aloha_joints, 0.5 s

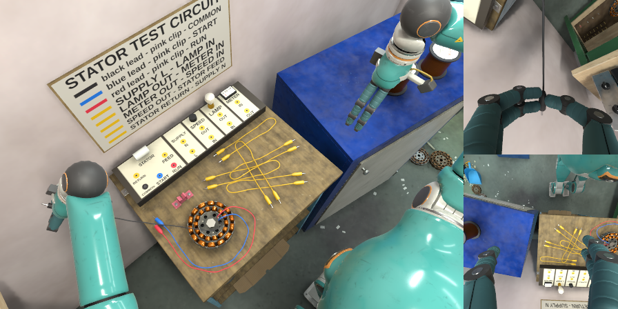R joints 34 140 28 99 -34 107 127, 332 -288 347, 0 0 -100, 0 100 0, 126, tips 0 -75 146, 12 74 147, -12 74 147. L joints 137 64 -96 66 -102 82 156, 722 356 251, 51 38 -77, -59 80 1, 4, tips 0 14 130, 12 -6 131, -12 -7 132. Torso joints 386. Base. Camera 253 241 942, 34 -32 -88, -73 -68 -3
[2.391, 1.123, -1.673, 1.149, -1.787, 1.429, 2.720, 0.03, 0.000, 0.014, 0.130, 0.012, -0.006, 0.131, -0.012, -0.007, 0.132, 0.594, 2.444, 0.484, 1.724, -0.590, 1.865, 2.221, 1.00, 0.000, -0.075, 0.146, 0.012, 0.074, 0.147, -0.012, 0.074, 0.147, 0.386, 0.000, 0.000, 0.000]

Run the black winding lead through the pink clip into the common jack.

[2.388, 1.135, -1.654, 1.203, -1.756, 1.442, 2.716, 0.00, 0.000, -0.001, 0.119, 0.012, 0.002, 0.125, -0.012, 0.008, 0.121, 0.594, 2.444, 0.484, 1.724, -0.590, 1.865, 2.221, 1.00, 0.000, -0.075, 0.146, 0.012, 0.074, 0.147, -0.012, 0.074, 0.147, 0.386, 0.000, 0.000, 0.000]
